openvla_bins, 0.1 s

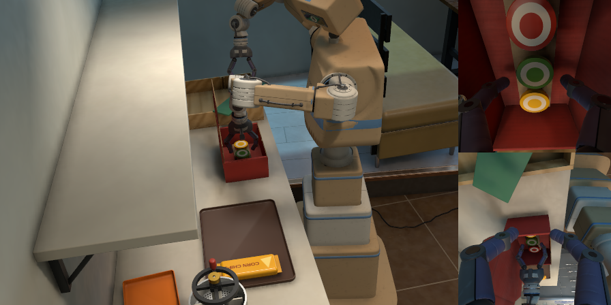R 57 -298 2202, 6 97 25, 99 -4 -11, 42, tips 0 -30 146, 0 29 146. L 51 -15 2073, 7 73 68, -99 14 -4, 70, tips 0 44 146, 0 -43 147. Base. Camera 2049, -9 -82 -57

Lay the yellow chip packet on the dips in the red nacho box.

128 128 128 128 128 128 87 128 128 128 128 128 128 127 115 115 128 128 128 142 128 128 128 128 128 128 128 128 128
